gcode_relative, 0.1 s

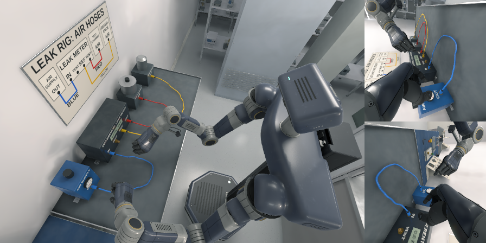R 584 64 161, 73 4 -68, -6 100 0, 14, tips 15 26 125, 15 67 126, 6 43 74, -10 40 66, -21 39 60. L 584 284 159, 72 -1 -69, 2 100 0, 14, tips 15 -26 124, 15 -67 126, 7 -43 74, -10 -40 66, -22 -39 60. Base. Camera 340 411 943, 7 -58 -81, -97 -24 9

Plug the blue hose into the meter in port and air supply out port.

M2
